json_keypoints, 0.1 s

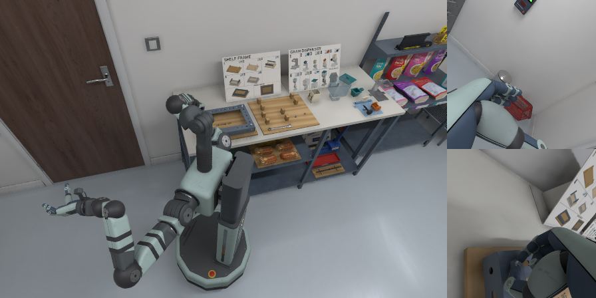R 340 -503 885, 0 0 -100, -16 -99 0, 4, tips 15 27 90, 16 48 92, 6 38 58, -8 35 53. L 463 396 1181, 93 -38 -5, -34 -88 34, 81, tips 13 10 103, 18 -89 104, 3 -89 105, -11 -90 102. Base. Camera -263 628 2081, 22 -60 -77, -92 -39 4
{"right": {"points": [340.1, -503.2, 1005.5, 341.6, -491.1, 885.5, 337.8, -514.4, 885.5], "thumb": [15.1, 26.6, 90.1], "index": [15.6, 48.1, 92.1], "middle": [5.7, 37.6, 58.2], "ring": [-8.4, 34.6, 52.9]}, "left": {"points": [351.6, 441.6, 1186.9, 445.4, 352.2, 1198.4, 479.7, 440.5, 1164.5], "thumb": [12.6, 10.3, 103.3], "index": [17.7, -89.0, 104.3], "middle": [3.4, -89.5, 105.3], "ring": [-10.6, -90.1, 102.1]}, "base": [0.0, 0.0, 0.000]}

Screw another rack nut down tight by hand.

{"right": {"points": [341.0, -503.2, 1005.1, 342.9, -488.8, 885.1, 338.3, -516.7, 885.1], "thumb": [15.1, 23.6, 89.1], "index": [14.6, 53.1, 91.1], "middle": [5.7, 37.5, 57.5], "ring": [-8.4, 34.6, 52.5]}, "left": {"points": [351.9, 441.4, 1186.9, 445.7, 352.0, 1198.2, 480.0, 440.4, 1164.6]}, "base": [0.1, 0.2, 0.001]}
